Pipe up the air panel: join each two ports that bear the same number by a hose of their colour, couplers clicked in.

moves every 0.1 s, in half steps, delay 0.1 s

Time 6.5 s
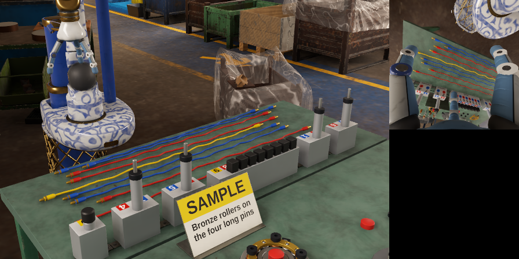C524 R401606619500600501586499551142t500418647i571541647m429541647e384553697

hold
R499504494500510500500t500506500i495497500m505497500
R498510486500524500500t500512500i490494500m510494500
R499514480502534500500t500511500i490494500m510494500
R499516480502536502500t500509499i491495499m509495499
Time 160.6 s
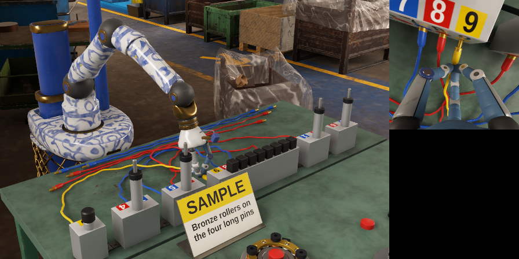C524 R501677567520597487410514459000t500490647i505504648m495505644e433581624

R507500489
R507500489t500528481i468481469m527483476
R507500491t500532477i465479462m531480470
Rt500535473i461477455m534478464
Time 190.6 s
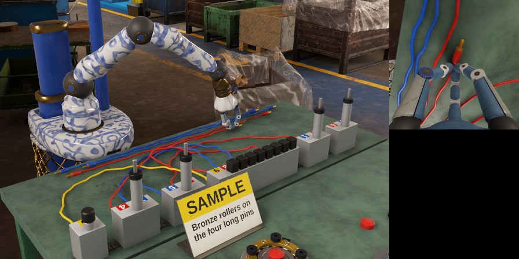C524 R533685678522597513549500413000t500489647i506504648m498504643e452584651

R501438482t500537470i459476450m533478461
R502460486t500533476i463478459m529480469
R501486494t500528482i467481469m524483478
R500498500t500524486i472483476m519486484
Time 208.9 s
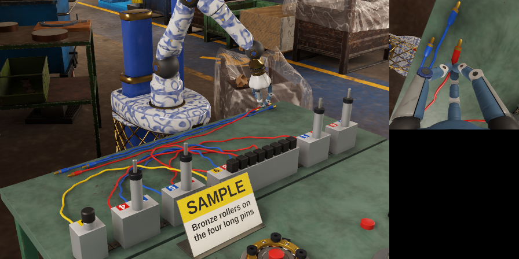C524 R570675712521597515559500420000t500488647i505501647m495503648e495562704

R508492485502516500500
R516484471502530500500
R520482467502534498500
R520484467502536498500
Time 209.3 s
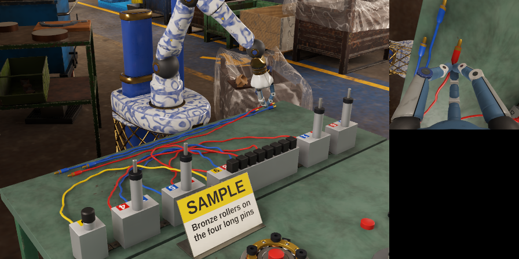C524 R572673708523596513547501412000t500488647i505501647m495503648e495561704

R521484467502536500500
R521486465502536500500
R521488465502536498500
R519490465502534498500
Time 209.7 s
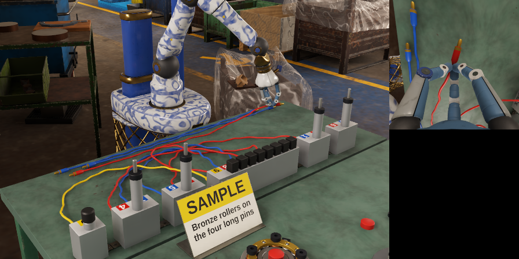C524 R577670700527596508521502402000t500488647i505501647m495503648e496561705

R521492467502534498500
R521494465502536498500
R521494465500536498500
R521496465499534496500
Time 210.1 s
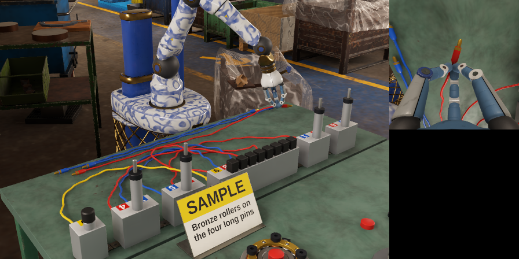C524 R582668692529596502494504400000t500488647i505501647m495503648e498562706

R523498464499534496500
R523498464500536498500
R521500465500536498500
R521500465499534496500t500525484i468484471m530482472
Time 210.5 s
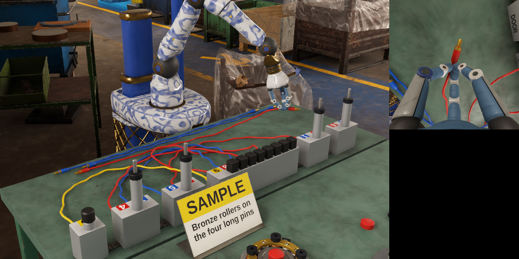C524 R587668684530595494467504406000t500488647i505501647m495503648e502563707

R523500464499534496500t500523486i470485475m528483475
R523502464500536498500
R521502465500536498500t500525484i468484471m530482472e524514499
R521504465499534496500t500523486i470485475m528483475
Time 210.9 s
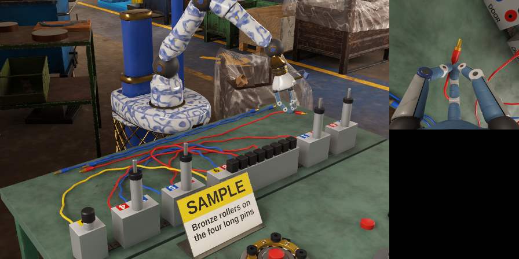C524 R592668676529595486443505418000t500488647i505501647m495503648e508566708

R523504464499534496500
R523506466499536496500
R521508467497536496500
R523508464498534498500
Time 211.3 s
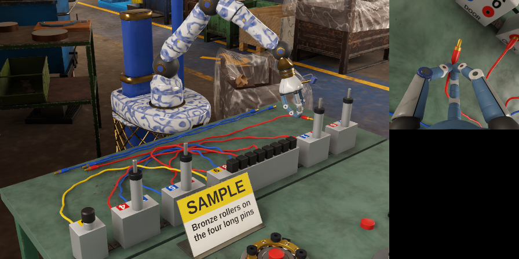C524 R596669668527594479426506434000t500488647i505501647m495503648e514570708

R527512462500532498500t500527482i465482468m532481468
R527520460500528498500t500523486i470485475m528483475
R527528462498518498500
R525530466
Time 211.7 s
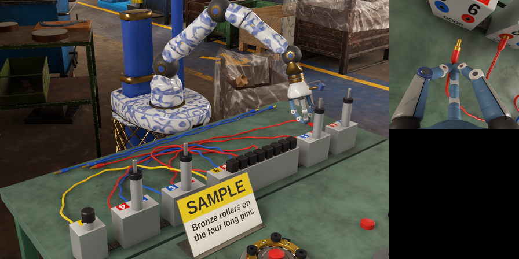C524 R603673659521594472411507455000t500488647i505500647m496503647e522577708

R515520478t500525484i468484471m530482472
Rt500523486i470485475m528483476
hold
hold
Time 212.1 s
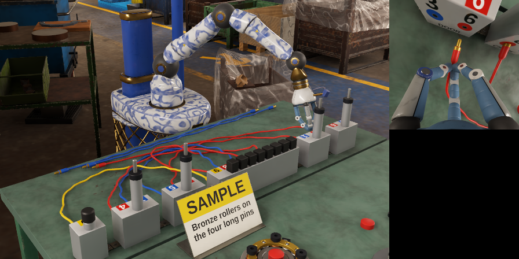C524 R605677655521593471410507456000t500488647i505500647m496503647e527582705

hold
hold
R505500491502502498500
R512500484502504498500
R512500482
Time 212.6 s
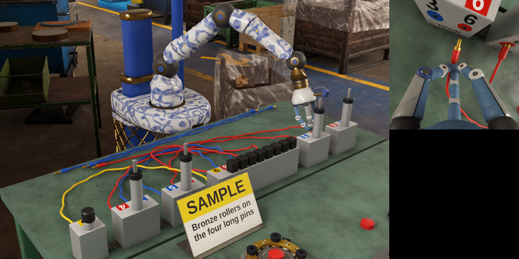C524 R605677655522593471410507456000t500488647i505500647m496503647e527582705

R510500484
R508500487
R510500488
R509500491
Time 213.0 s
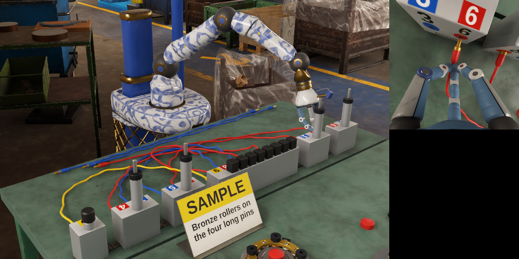C524 R608677651522593472410508457000t500488647i505500647m496503647e529585703

R507500491
R507498489
R506498487t500527482i466483468m532481469
R505500489t500531478i462480461m536478462
